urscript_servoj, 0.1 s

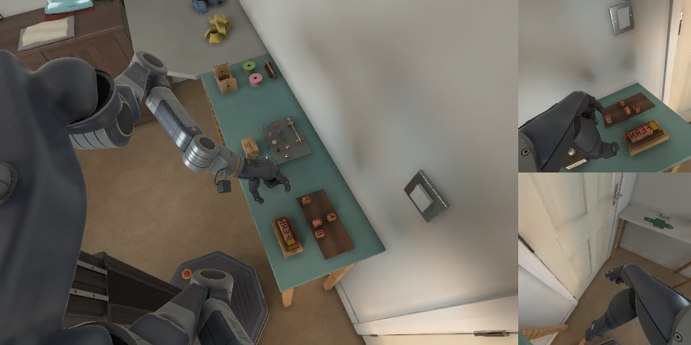R joints -46 27 78 141 -28 -106 34, 345 -328 240, 41 26 -87, 19 -96 -20, 96, tips 15 -12 123, 21 106 124, 4 106 125, -13 107 122, -28 104 102. L joints 72 63 -131 129 -5 -55 97, 378 102 146, 17 -34 -92, -98 -1 -18, 42, tips 15 -8 124, 15 -85 126, 6 -43 74, -10 -40 66, -22 -39 59. Torso joints 690. Base. Camera 281 -225 855, 10 49 -86, 94 -32 -8
servoj([-0.8099, 0.4706, 1.3664, 2.4642, -0.4813, -1.8482, 0.5858]) # right
rq_move(0) # right
set_thumb([0.015, -0.012, 0.123]) # right
set_index([0.021, 0.106, 0.124]) # right
set_middle([0.004, 0.106, 0.125]) # right
set_ring([-0.013, 0.107, 0.122]) # right
set_little([-0.028, 0.104, 0.102]) # right
servoj([1.2493, 1.0913, -2.2793, 2.2595, -0.0855, -0.9654, 1.6903]) # left
rq_move(144) # left
set_thumb([0.015, -0.008, 0.124]) # left
set_index([0.015, -0.085, 0.126]) # left
set_middle([0.006, -0.043, 0.074]) # left
set_ring([-0.010, -0.040, 0.066]) # left
set_little([-0.022, -0.039, 0.059]) # left
set_torso([0.690])
set_base([0.000, 0.000, 0.0000])

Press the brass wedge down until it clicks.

halt
